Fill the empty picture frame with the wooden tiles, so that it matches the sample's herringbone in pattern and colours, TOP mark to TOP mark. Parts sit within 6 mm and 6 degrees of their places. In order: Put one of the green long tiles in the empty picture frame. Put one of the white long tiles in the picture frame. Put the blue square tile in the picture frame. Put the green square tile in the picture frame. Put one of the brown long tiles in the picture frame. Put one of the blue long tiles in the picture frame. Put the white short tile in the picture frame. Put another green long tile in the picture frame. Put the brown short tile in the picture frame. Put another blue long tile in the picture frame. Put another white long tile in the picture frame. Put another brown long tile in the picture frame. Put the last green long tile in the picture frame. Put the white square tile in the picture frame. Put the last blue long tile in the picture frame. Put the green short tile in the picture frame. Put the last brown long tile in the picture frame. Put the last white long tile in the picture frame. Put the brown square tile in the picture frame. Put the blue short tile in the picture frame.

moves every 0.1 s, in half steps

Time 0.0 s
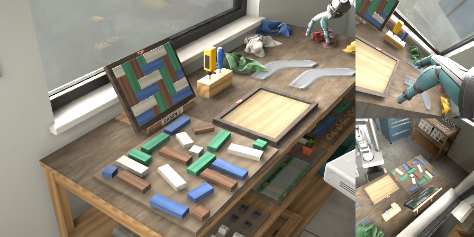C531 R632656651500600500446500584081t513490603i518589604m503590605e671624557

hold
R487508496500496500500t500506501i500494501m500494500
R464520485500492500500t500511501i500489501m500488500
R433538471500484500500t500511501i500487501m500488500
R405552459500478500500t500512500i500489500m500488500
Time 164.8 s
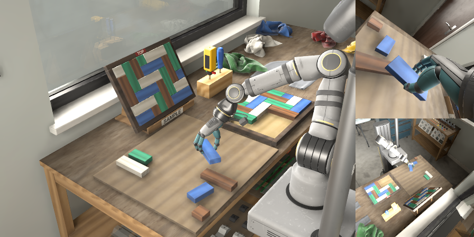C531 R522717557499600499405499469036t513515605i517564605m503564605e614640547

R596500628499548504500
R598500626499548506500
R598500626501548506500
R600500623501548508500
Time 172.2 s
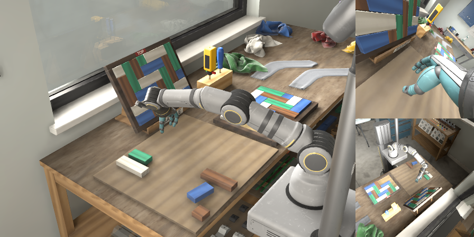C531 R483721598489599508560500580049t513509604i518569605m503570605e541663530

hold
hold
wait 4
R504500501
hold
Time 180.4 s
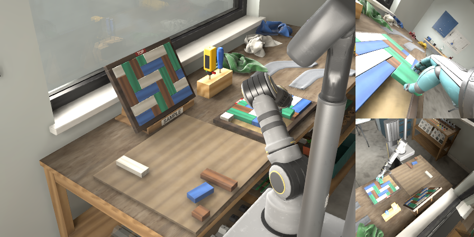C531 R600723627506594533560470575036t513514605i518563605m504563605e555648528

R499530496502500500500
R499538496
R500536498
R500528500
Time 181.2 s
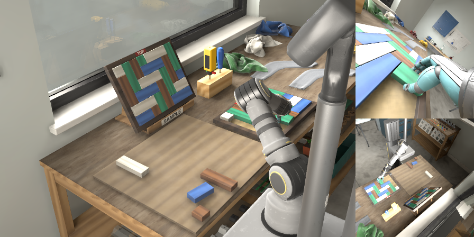C531 R600731626506594533560470574038t513513605i518564606m504564606e551654531

R503500504t500499500i500502500m500502500
R505498507t500498500i500502500m500503500
R508498511t500495500i500506500m500506500
R510498515
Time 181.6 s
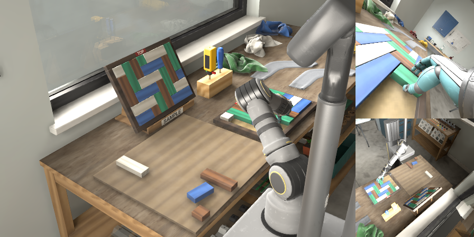C531 R601730627506594533560470574043t513510605i518567606m504565605e552654532

R512500514t500497500m500507500
hold
Rm500501500
hold
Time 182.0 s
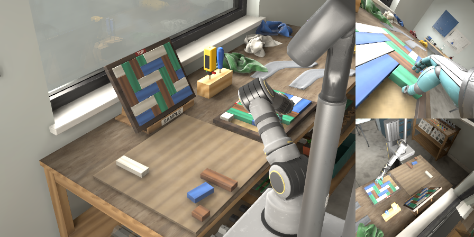C531 R602731629506594533560470574051t513507605i518571606m504571605e554655533

Rt499501500
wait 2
R498474498
R493450493i499501500m500501500
R473434467496504501500
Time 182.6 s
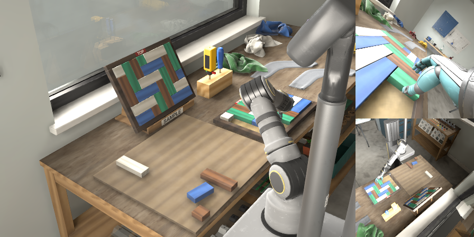C531 R602726628506594533560470574051t512508605i518571606m504571605e555653532

R451436440494508501500t500500499
R427456411490512501500t500499500
R413476395488514502500e441446409
R407492386486514504500e442454405
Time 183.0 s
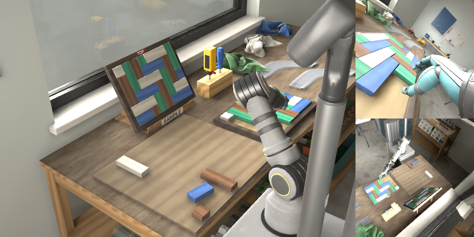C531 R591720615507595529564473572052t512507605i517572606m504572605e548643521

R405496382486514504500e452456400
R405500380486512504500e462460398
R403500380486510504500
R405502380486508504500
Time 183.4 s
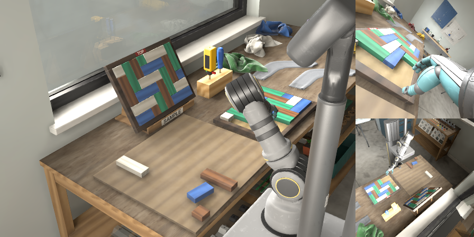C531 R576719597507597522569479569052t512507605i517572606m504572605e541637505

R405502380486506504500
R405502380484504504500
R404500378484502504500
R405500380484500504500
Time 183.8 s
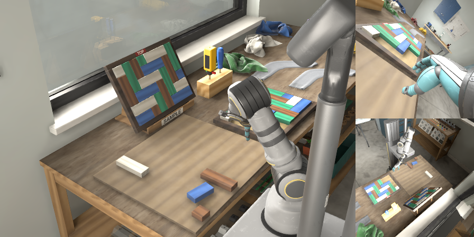C531 R561719578505599516571486569052t512507605i517572606m504572605e542632489

R407500380486498504500
R407502380486496502500e562474437
R407502380486494502500e563478447
R407502380484492502500e558484454
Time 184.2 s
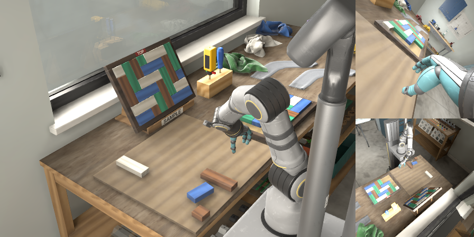C531 R546719559503600510569491572052t512507605i517572606m504572605e550627477

R407502380484490504500e544490456
R405504380486488504500e532494457
R409510385486488504500
R429528411488490502500
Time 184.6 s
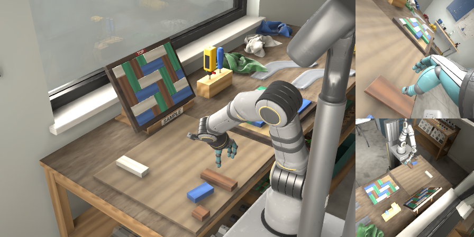C531 R532720541500600503564497576052t512507605i517572606m504572605e556626470

R451542440
R474540469494496501500
hold
hold
